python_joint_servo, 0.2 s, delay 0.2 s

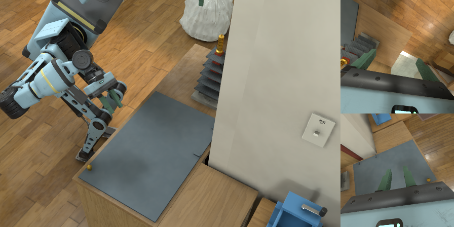R joints 150 104 -85 141 -111 91 57, 394 -488 1022, 66 -31 -68, -43 -90 0, 31. L joints 151 22 -84 64 108 -115 48, 566 162 1130, 0 0 -100, 0 100 0, 110. Torso joints 315. Base. Camera 854 -1401 2143, -17 64 -75, 96 29 2
right.servo_j([2.619, 1.818, -1.479, 2.457, -1.932, 1.587, 0.992])
right.gripper.move(0.031)
left.servo_j([2.632, 0.377, -1.468, 1.120, 1.881, -2.007, 0.835])
left.gripper.move(0.110)
torso.move(0.315)
base.move(0.000, 0.000, 0.000)

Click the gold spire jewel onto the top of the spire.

right.servo_j([2.608, 2.165, -1.504, 2.353, -1.923, 1.413, 0.609])
left.servo_j([2.631, 0.377, -1.469, 1.120, 1.881, -2.007, 0.835])
